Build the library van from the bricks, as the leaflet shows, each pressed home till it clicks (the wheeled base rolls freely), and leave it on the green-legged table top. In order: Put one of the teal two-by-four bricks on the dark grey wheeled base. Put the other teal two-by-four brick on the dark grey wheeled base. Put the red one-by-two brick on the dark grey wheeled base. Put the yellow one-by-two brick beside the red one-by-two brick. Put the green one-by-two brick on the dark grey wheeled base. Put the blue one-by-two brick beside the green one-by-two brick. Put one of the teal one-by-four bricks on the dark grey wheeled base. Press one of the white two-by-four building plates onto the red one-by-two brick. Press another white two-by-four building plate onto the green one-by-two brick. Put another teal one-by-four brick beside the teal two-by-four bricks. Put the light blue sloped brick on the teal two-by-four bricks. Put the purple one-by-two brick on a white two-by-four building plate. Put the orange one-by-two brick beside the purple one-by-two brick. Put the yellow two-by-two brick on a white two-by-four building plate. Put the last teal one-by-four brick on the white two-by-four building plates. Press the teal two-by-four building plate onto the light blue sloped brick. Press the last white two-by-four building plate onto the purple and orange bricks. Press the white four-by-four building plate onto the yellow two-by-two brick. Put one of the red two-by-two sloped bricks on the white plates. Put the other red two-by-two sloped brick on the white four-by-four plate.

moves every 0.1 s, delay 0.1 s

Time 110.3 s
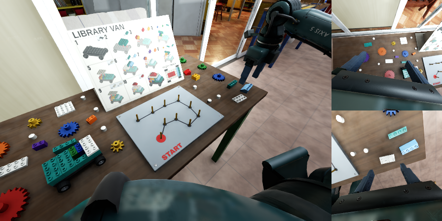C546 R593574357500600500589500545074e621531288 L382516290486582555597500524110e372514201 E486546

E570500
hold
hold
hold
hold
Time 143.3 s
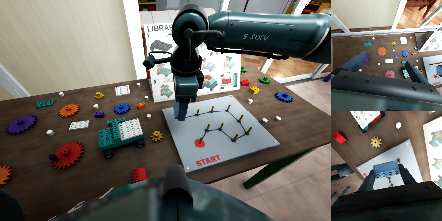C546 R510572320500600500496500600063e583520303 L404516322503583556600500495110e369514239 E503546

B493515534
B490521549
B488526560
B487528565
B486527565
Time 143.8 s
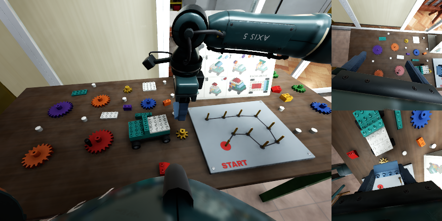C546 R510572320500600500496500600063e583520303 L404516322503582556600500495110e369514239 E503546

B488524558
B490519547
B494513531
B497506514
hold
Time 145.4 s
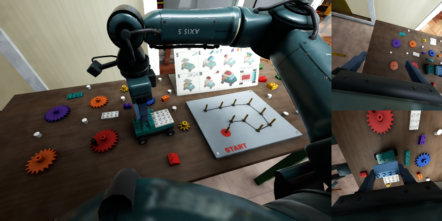C546 R473572316500600500456500590063e547520330 L375516275480582553593500535110e376514186 E480546

hold
hold
hold
hold
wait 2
R500504501
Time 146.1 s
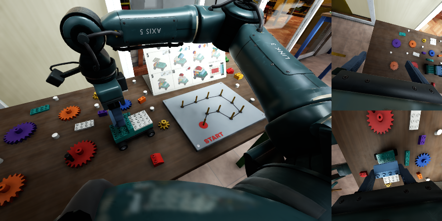C546 R464572313500600500448500585063e537520334 L372516263475582551590500544110e381514174 E474546

R500508501
R500510500500499500500
R500509500
R500507500
R500505500
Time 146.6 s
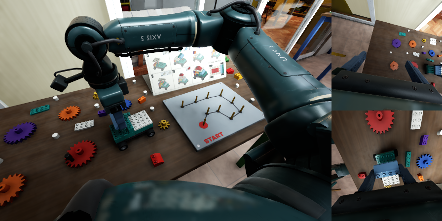C546 R464576313500600500447500585063e537522335 L372516263475582551590500544110e381514174 E474546

hold
hold
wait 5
R500505501
R499511501
R499513501500501500500
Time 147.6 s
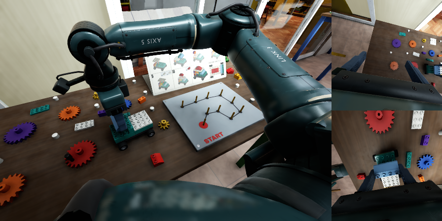C546 R464578314500600500447500585063e537523335 L372516263475582551590500544110e381514174 E474546

R500511500
R501508500
R501507501
R501506501
R501504500
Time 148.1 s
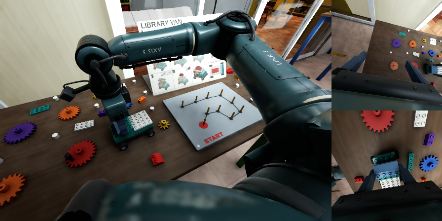C546 R464583314500600500448500585063e537526335 L372516263475582551590500544110e381514174 E474546

R501502499
R501502498
hold
R500503500
R500510500500500499500
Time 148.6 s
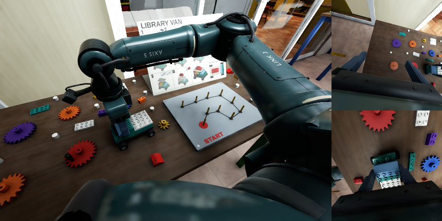C546 R465584313499600500448500585063e537526336 L372516263475582551590500544110e381514174 E474546

R500517501
R500518501
R501515501
R501508501
R501502501
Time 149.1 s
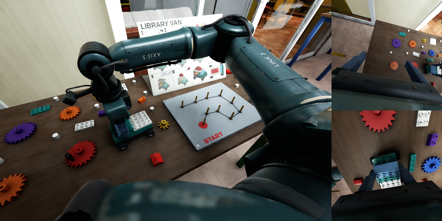C546 R464585314500600500448500585063e536527336 L372516263475582551590500544110e380514174 E474546

R501500501
hold
hold
hold
hold
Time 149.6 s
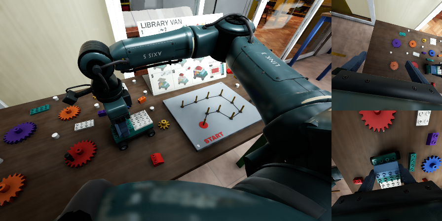C546 R465585313500600500448500585063e536526336 L372516263475582551590500544110e381514174 E474546

R500500500500500500511
hold
hold
hold
R500498500
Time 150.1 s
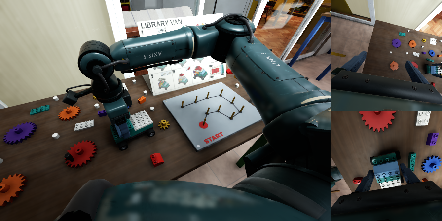C546 R465585313500600500448500585074e537526336 L372516263475582551590500544110e381514174 E474546

R500487500
R498477502
R487481512500502500500
R475491522500504500500
R468497529500506500500
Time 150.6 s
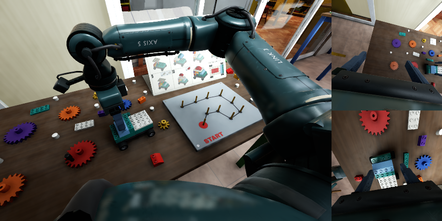C546 R459578318500600500450500587074e533523334 L372516263475582551590500544110e381514174 E474546

R465500532500507500460
R463501534500507500460
R464504534501507500460
R469511529501507500460
R476518522501506501500
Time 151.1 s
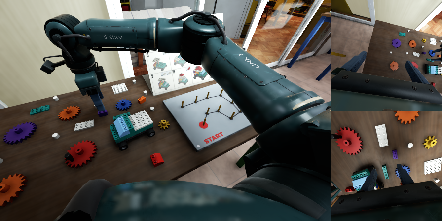C546 R440579335501600500462501593047e515526329 L372516263475582551590500544110e381514174 E474546

R485521514501504501500
R493519507
R498513502500501500500
R500507500
hold
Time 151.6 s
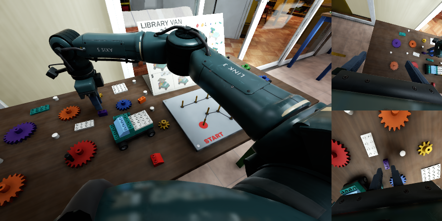C546 R436587339501600500466500594025e510531327 L372516263475582551590500544110e381514174 E474546

hold
hold
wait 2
R500510500500499501500
R500520500
R500522500501499500500
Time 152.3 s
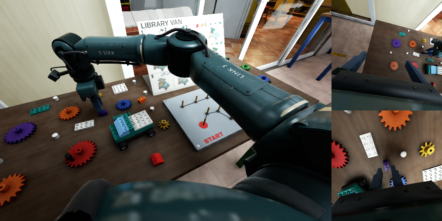C546 R436592339500600500465500594025e511533327 L372516263475582551590500544110e381514174 E474546

R500517500
R500511500
R500507500
hold
R500501500
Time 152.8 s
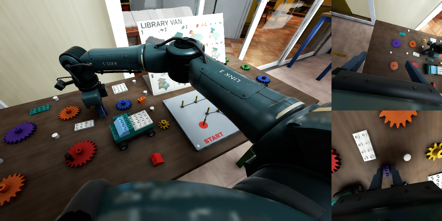C546 R436597339500600501465499593025e510536327 L372516263475582551590500544110e381514174 E474546

R500500500500500500482
hold
hold
hold
hold
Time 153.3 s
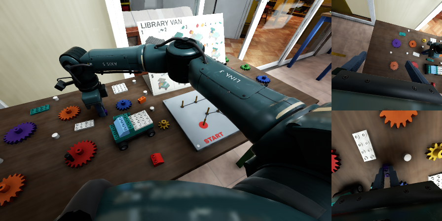C546 R436597339500600501465499593015e510536327 L372516263475582551590500544110e381514174 E474546

hold
R500490500
R501480500500501500500
R504475499500507500500
R508476498499514500500
R511477497499517500500
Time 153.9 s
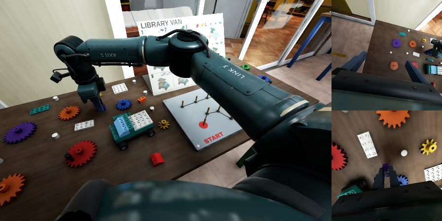C546 R438588339500600501475499597015e513531328 L372516263475582551590500544110e381514174 E474546

R513477496500518500500
R515479496500519500500e516484505
R516481496500520500500
R518484495499520500500
R521486494499519500500
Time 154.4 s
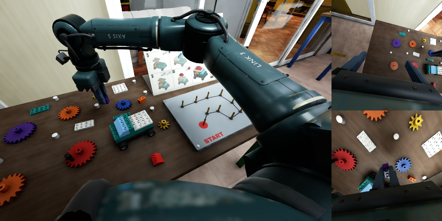C546 R446577336499600500511500599015e522523331 L372516263475582551590500544110e381514174 E474546

R523490494500519500500
R524494494500519500500
R524497494500519500500
R524499494499519499500
R524500494499519499500
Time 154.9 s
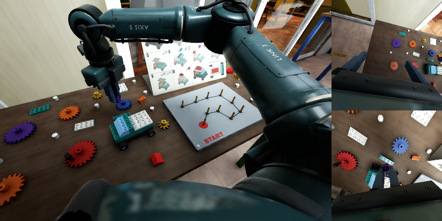C546 R459574333500600500545500589015e535520334 L372516263475582551590500544110e381514174 E474546

R525500493500520500500
R525500493500520500500
R525500494500519500500
R525501494499519500500
R524501493499519500500
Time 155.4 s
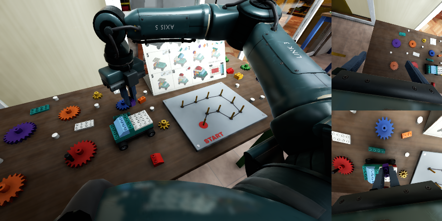C546 R473574330499600500574500567015e548519335 L372516263475582551590500544110e381514174 E474546

R522503494500516500500
R518505495500511499500e517496498
R511505498500506499500e509498499
R504503500
R500502500
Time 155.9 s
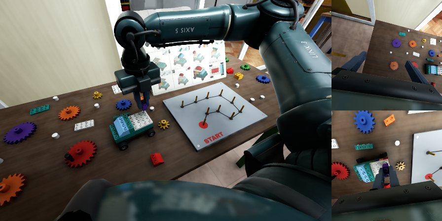C546 R481576328500600500585500552015e556519335 L372516263475582551590500544110e381514174 E474546

hold
hold
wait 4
R500510501
R499519501
R500516501
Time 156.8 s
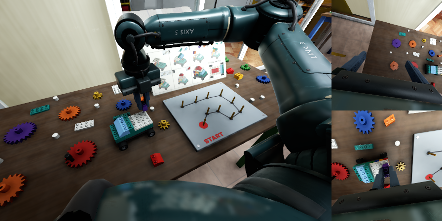C546 R481579328500600500585500553015e555521335 L372516263475582551590500544110e381514174 E474546

R500508500
R501503499
R501501498
R501502499
R500502500
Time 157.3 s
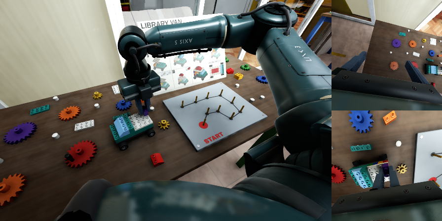C546 R481582328500600500585500553015e555522335 L372516263475582551590500544110e381514174 E474546

R500506500
R499509500
R500508501
R500507501
R500504501
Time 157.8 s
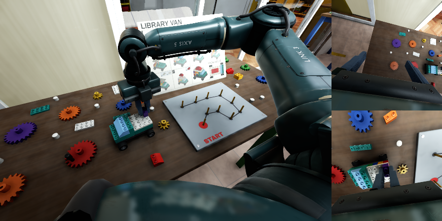C546 R480583328500600500585500553015e555522336 L372516263475582551590500544110e381514174 E474546

R500501501
hold
R500500501
hold
hold
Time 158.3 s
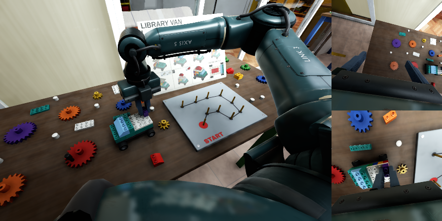C546 R481583328500600500585500553015e555522336 L372516263475582551590500544110e381514174 E474546

hold
hold
hold
hold
R500500500500501500510
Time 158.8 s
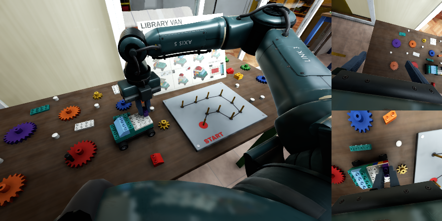C546 R481583328500600500585500553015e555522336 L372516263475582551590500544110e381514174 E474546

R500500500500501500506
R500500500500500500500
hold
hold
R500491500
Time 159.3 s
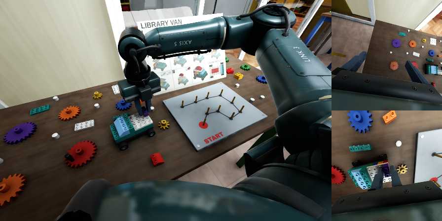C546 R481583328500600500585500552021e555522336 L372516263475582551590500544110e381514174 E474546

R500480501
R497480512500498500500
R493490526500495500500
R490497537500492500500
R488499542500490500520
